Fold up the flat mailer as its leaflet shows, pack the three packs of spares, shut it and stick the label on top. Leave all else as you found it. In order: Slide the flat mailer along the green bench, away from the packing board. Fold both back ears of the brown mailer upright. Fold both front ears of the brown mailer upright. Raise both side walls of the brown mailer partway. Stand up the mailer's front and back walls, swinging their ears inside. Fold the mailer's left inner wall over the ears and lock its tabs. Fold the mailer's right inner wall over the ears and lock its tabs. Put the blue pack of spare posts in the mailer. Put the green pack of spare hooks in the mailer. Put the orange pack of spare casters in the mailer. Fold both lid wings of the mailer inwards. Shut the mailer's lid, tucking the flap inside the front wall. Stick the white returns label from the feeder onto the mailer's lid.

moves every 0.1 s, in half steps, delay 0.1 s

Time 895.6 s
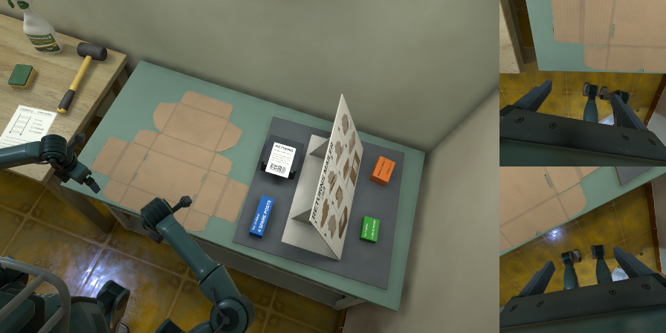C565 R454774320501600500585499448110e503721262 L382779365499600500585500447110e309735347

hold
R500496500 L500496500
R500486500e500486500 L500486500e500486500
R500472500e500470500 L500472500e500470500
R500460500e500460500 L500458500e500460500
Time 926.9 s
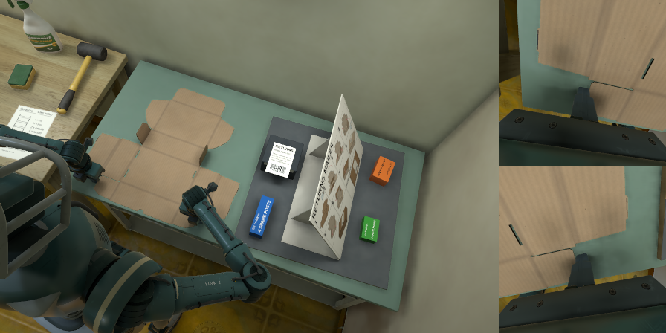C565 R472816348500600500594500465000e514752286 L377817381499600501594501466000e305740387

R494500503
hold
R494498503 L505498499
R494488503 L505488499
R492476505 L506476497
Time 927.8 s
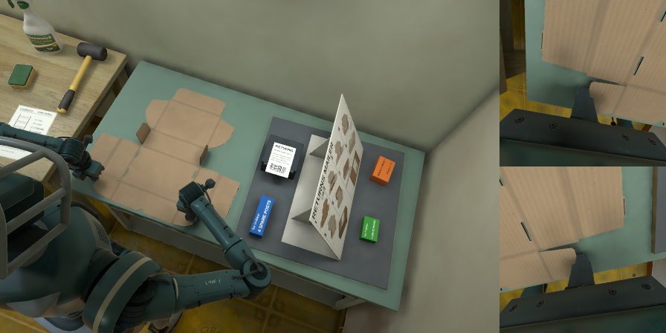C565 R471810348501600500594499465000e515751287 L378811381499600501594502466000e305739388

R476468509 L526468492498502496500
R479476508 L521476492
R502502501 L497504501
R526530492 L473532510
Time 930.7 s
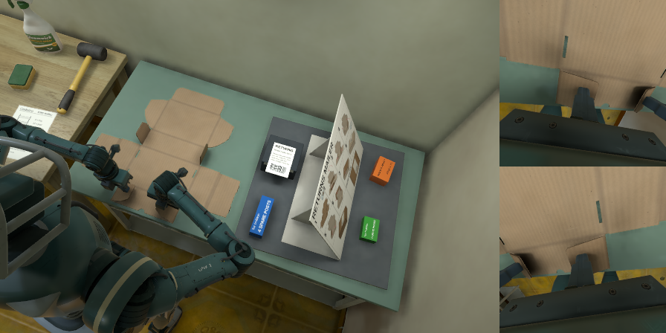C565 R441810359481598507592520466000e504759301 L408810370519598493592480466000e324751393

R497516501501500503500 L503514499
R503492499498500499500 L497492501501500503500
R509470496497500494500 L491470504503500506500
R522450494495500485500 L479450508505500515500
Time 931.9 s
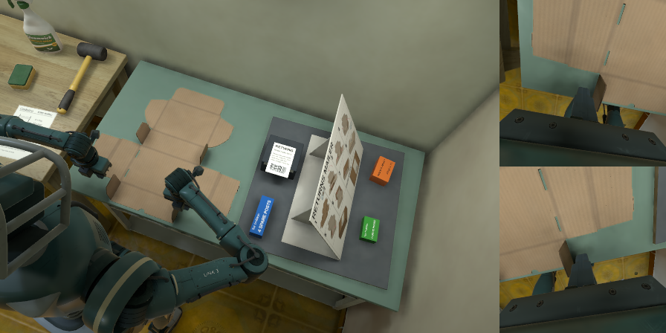C565 R466798353500600500594501465000e514748293 L385799381500600500594500466000e308737391

R596520519e517480471 L438520577
R596520519e516478477 L439520576
R595522521e510486483 L440520578
R594524522 L443522578
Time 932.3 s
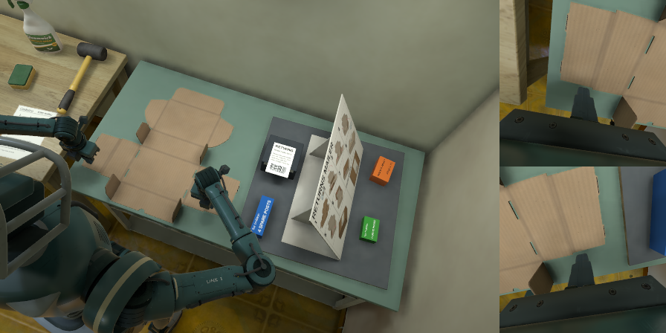C565 R485802357500600500594500465000e517744288 L373803396500600500594500466000e299732386

R586528523 L448526574
R563540528 L469540561
R536552530 L492552549
R514550520 L503550527
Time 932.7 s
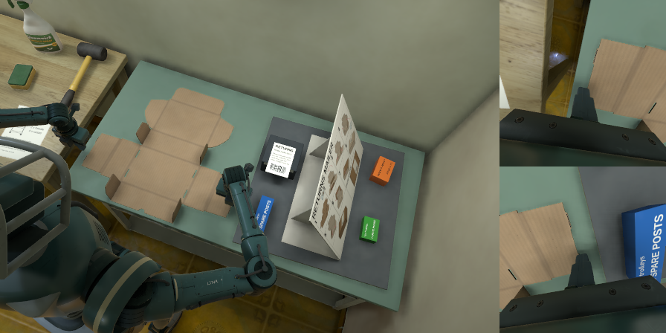C565 R503809362500600500594500465000e517744288 L363809412500600500594500466000e296730384

R505538508 L501538510
R500520500 L498520499
hold
R498510499
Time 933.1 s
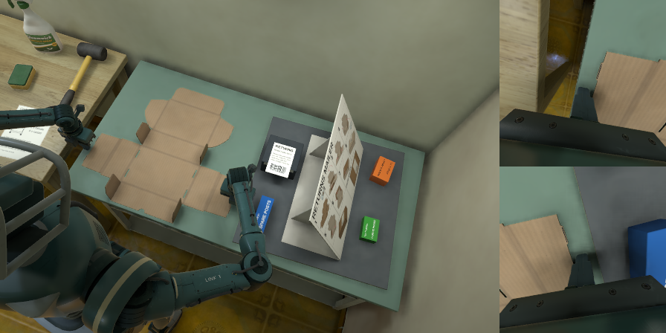C565 R505816365500600500594500465000e515747291 L363817415500600500594500466000e299734385

hold
R500508500
R501504505499498502500 L499502497
R501500510 L502500497499498502500
R490500513 L511498493
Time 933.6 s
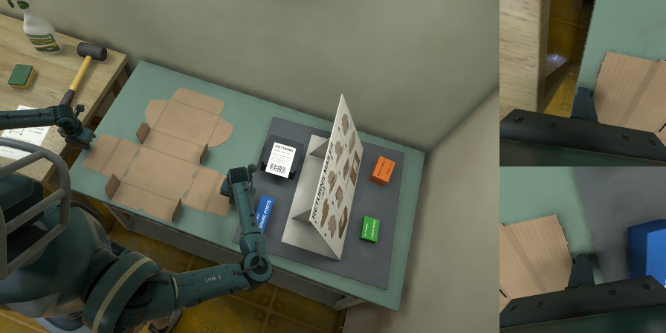C565 R505816365500600500594500466000e515747291 L363817415500600500594500466000e299734385

R479500513 L521498492
R482500508 L517498494
R492500502
hold
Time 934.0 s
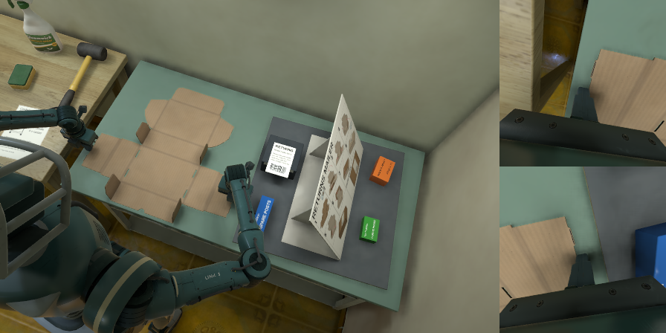C565 R503816367500600500594500466000e514748293 L365817414499600500594501467000e301735386

L505500499499500497500
hold
hold
R492488502 L506488497
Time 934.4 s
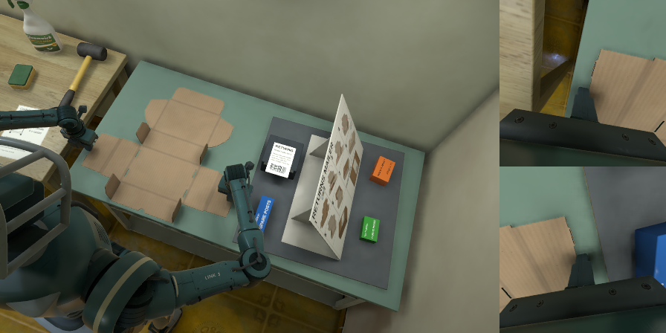C565 R503816367501600500594499466000e514748293 L365817414499600500594501467000e301735386

R492474502 L506476497
R488462505 L512464495
R483458506 L517456494
R477456507 L524456491
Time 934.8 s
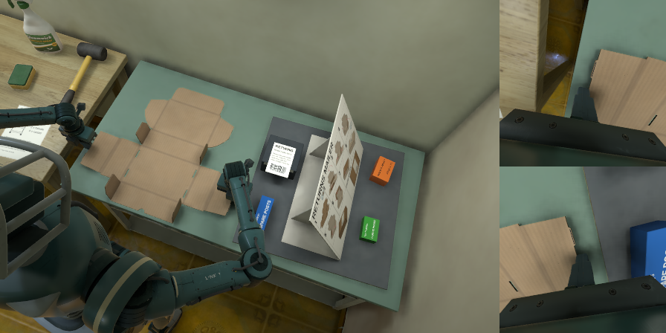C565 R502810367501600500594499466000e515746293 L366811414499600500594501467000e300733386

R472460509 L529460489
R468464511 L532464489e512492512
R472474512 L528474491
R500502500 L500504500
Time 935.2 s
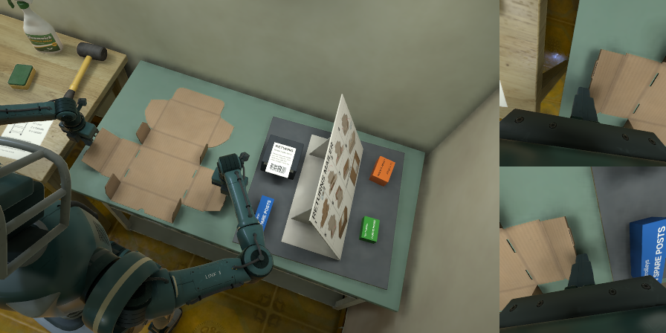C565 R497802369501600500594499466000e515744295 L370803412499600500594501467000e301731387

R529534489e506502482 L469534510
R534562485e503510483 L462562513
R525570489 L474572508
R510550494 L491548504
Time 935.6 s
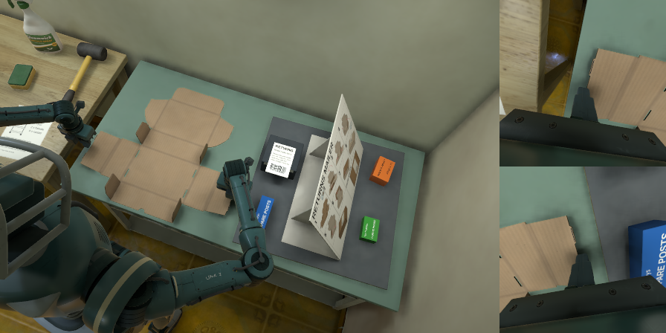C565 R503813367500600500594500466000e515746293 L365814414500600500594500467000e299733386

R500520500 L500518500
L503504499
R499500502
hold
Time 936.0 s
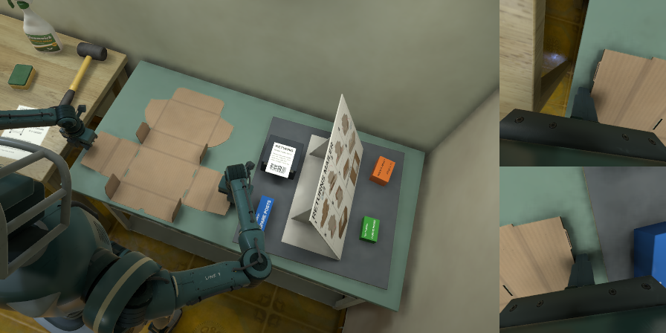C565 R503815367500600500594500466000e515747293 L365816414500600500594500467000e300734386

hold
R494476503 L504476498
R485452505 L510452494
R476436509 L520436493
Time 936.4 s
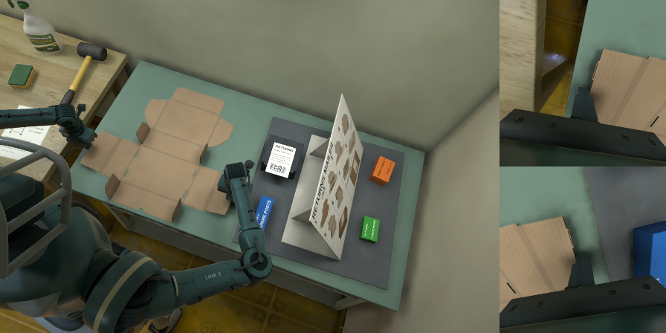C565 R501810368500600500594500466000e515746293 L366811414500600500594500467000e299732386

R468432511 L532432489
R458430517 L543430486
R449432519 L552434482
R438438522 L562440478e538494529
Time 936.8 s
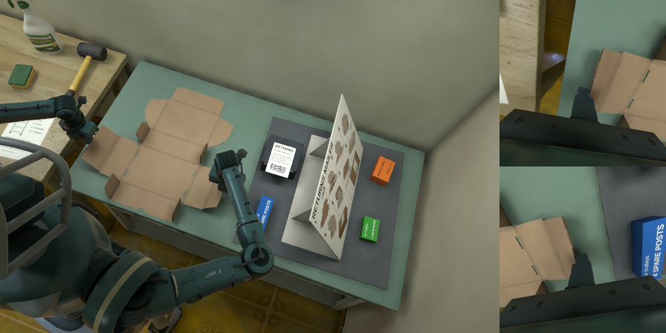C565 R493795371500600500594500466000e515742298 L374796411500600500594500467000e303731389

R432448525 L570446476
R425460528 L575458475499500497500
R423468529501500505500 L579470472499500495500
R420482530505500512500e477498540 L579482472497500489500
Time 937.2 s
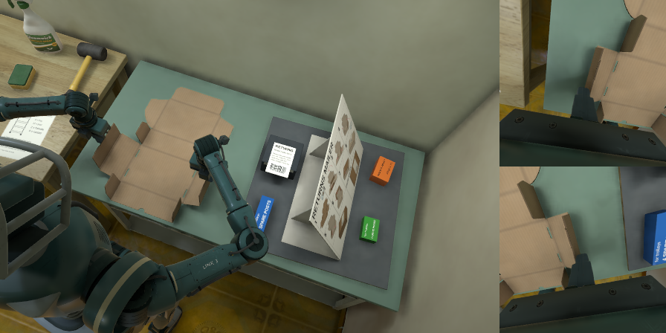C565 R477786376498600500594502466000e511740308 L390786405501600500594499467000e314732396

R420494530505500515500 L582494471495500485500
R423508529506500517500 L578508474492500482500
R429520526508500518500 L572520475492500482500
R441528521507500516500 L561526480494500483500
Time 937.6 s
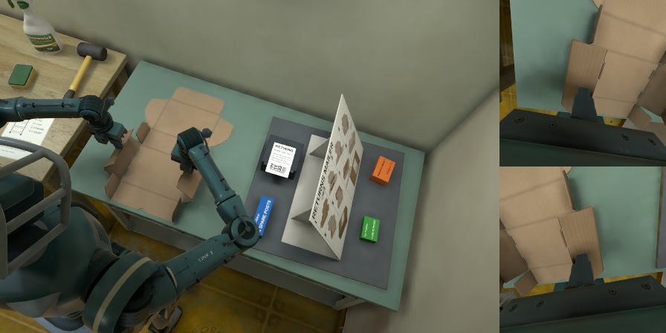C565 R460786382486599505593514467000e505743314 L407787399513599495593486467000e324736399

R459526515505500512500 L543524486495500488500
R496504502501500503500 L504506500501500498500
R535482488496500491500 L467482513504500509500
R559474479495500485500 L441474521505500515500
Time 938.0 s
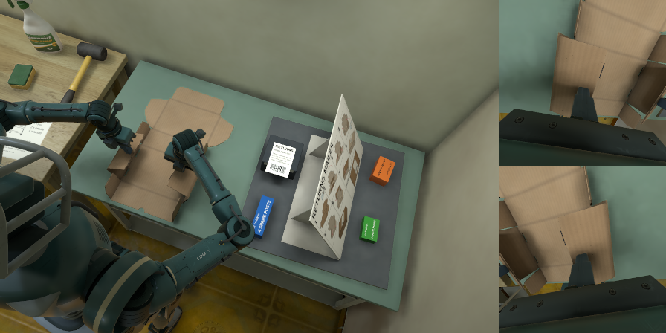C565 R457788383483598506593518467000e503745315 L410789398517598494593483467000e326738399

R568478475495500485500 L430478524505500515500
R575486472495500485500 L425486525505500515500
R577494471495498485500 L422494526504500514500
R579502472495500488500 L422502526505500512500
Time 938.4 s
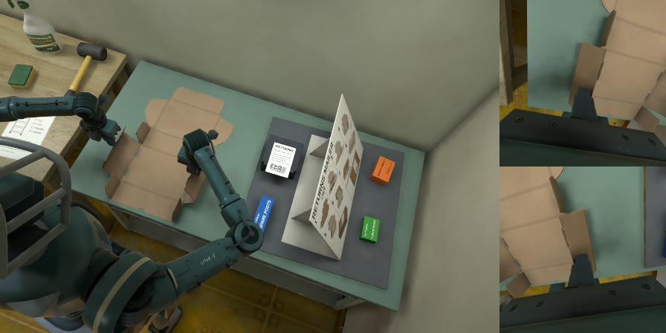C565 R474784377496600502594505467000e510740309 L393785404505600498594495467000e315732396

R573506474496500491500 L425506525504500509500
R556500480 L444500520501500505500
R531490483502500497510e517486475 L469490514501500503510e480482491
R496492475510500494509 L498490520499500502508
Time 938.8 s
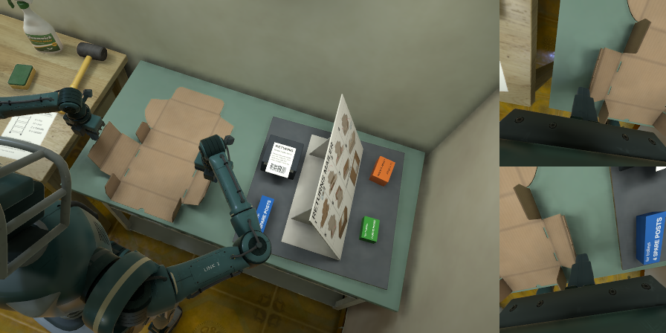C565 R486784372500600501594500467003e515738302 L381784409500600500594500467000e306729392

R466500464518500492513 L523494532496500502514
R446508457526500492500 L543500541495500501500
R439508455528500491515 L554502546495500501515
R435510453529500489500 L558504548494500503500
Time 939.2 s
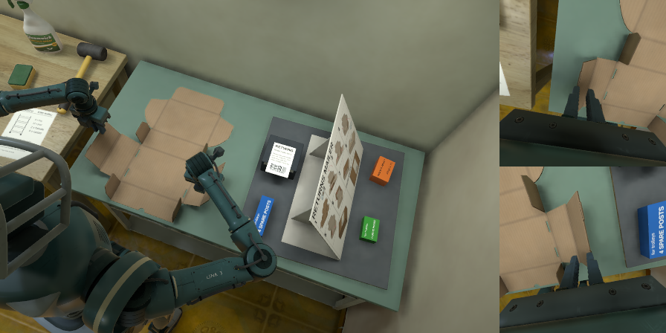C565 R476784363506598519594500467024e517740292 L389784417499600496594500466022e316731397

R436510455529500489506 L558504548494500503507
R438514459532500489500 L558508543492500502500
R442516468536500486500 L559514537489500503500
R447520480541500485500 L561522527483500506500
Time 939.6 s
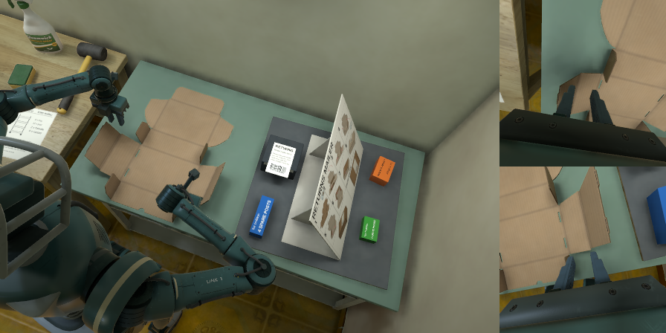C565 R463787354515589542594499467030e516747288 L401786426496599489594500466029e334733402

R449524491549500484500e474552496 L561530515476500509500
R454526496552500482500 L559536509473500510500
R457522498550500483500 L556536507474498508500
R470512499532500489500 L536522505485498505500
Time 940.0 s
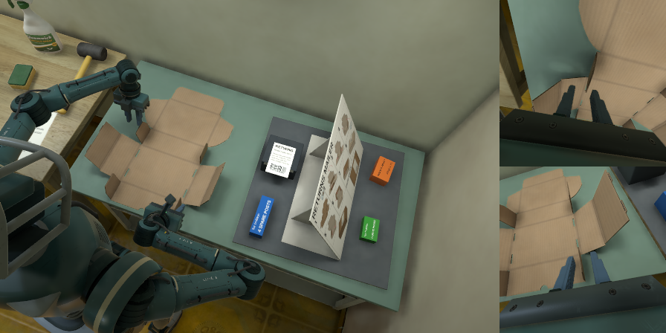C565 R452793352525566571594500466030e509760287 L414793429490595470594500467029e358736403

L513508501496500502500
L499500502
hold
hold
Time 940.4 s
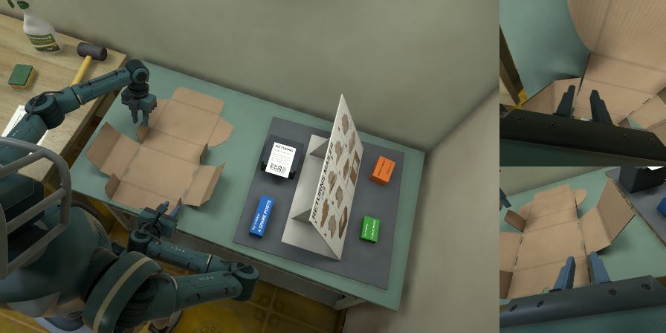C565 R451793352526562574594500466030e508762287 L416794429488594468594500466029e362736402

hold
R498520499501498498495 L502520501500500500496
R498540499501498498490 L503542502500500500491
R499548497500500500500e497508489 L503550502
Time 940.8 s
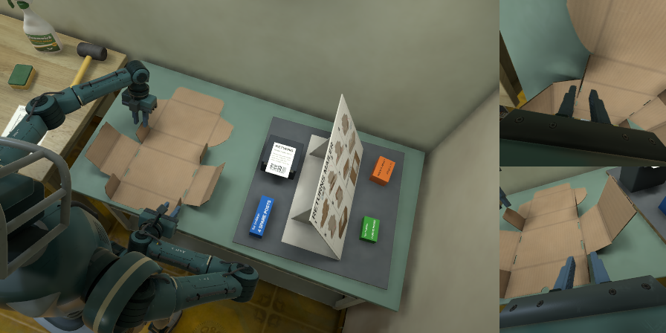C565 R451798352526561574594499467021e507763285 L416798429488594468594500467020e363737401

R499544497500500500479e497506494 L502546501500500500480
R498528499 L502528501
R500510500
L500500500
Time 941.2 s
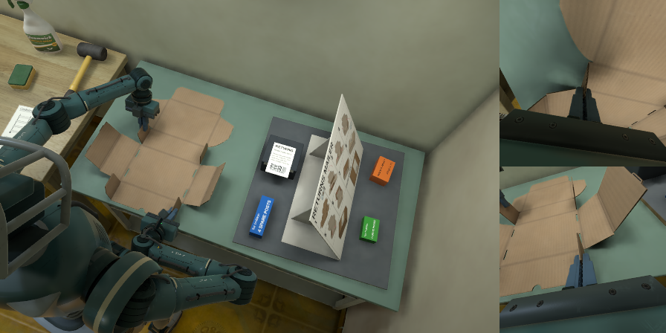C565 R450804352526561575594500467003e507764284 L417804429488594468594500466003e366740400

R502500501499500502500
R502498504491502504500 L498498499506500497500
R504494509483502506500 L498496496515500495500e454494510
R506492513472502509500 L496492491523500493500
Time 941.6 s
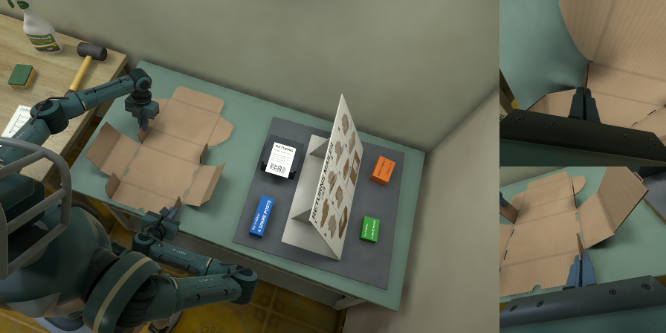C565 R451803353524567570594500467002e507762286 L417804429491596473594500466002e361739401

R508492518462500513500 L494492487528500491500
R510492522454502515500 L493490484532500489500
R511494525450502517500e505468551 L492492482535500488500
R512498528446502517500e502466557 L493492480538500487500
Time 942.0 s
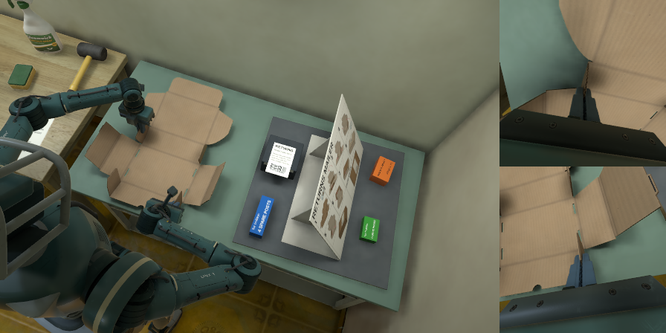C565 R453800358515588546595500468002e509756294 L415802425499600497594500467002e345739402

R512500528443502518500 L492494479540502487500
R512506528443502518500 L493496477540502487500
R513510529445502519500 L493498477540502487500
R512514528445502519500 L493500477540502487500
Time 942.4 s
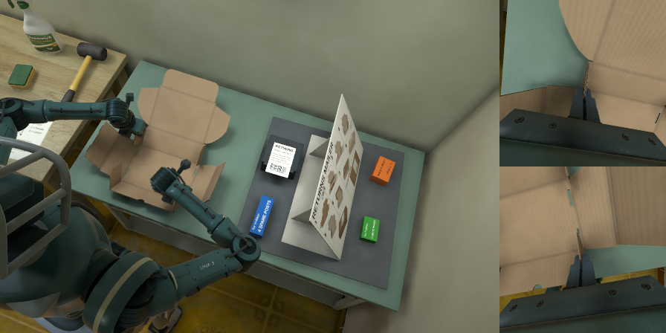C565 R455799365501600507595501467002e506751306 L413800420509596528594500467002e333740400

R511516525447502515500 L493500480538500487500
R510520522451500516500 L492502482535500488500
R509520519455500513500e458488556 L494504483532502489500
R505520515463500511500e466476550 L496502486527502490500
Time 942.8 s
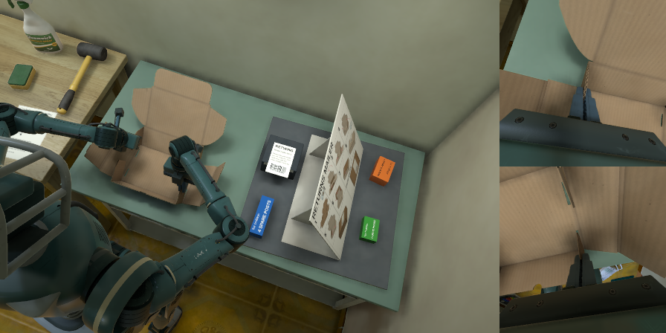C565 R457800370489595470594501467002e498749319 L412801416518583552594500467002e328743398

R506518510474500508500e473480538 L498502492520500493500
R504514505486500504500e484492519 L500502496511500497500
hold
hold
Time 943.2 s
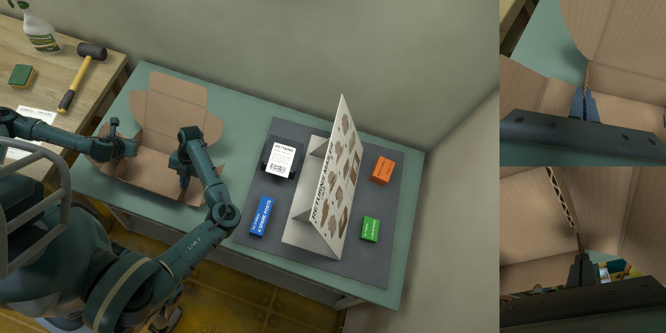C565 R457802372485590459594501467002e494745325 L411801414521578559594500467002e327745397

hold
R502508497501500498510
R502508497501500498509
R501506498
hold
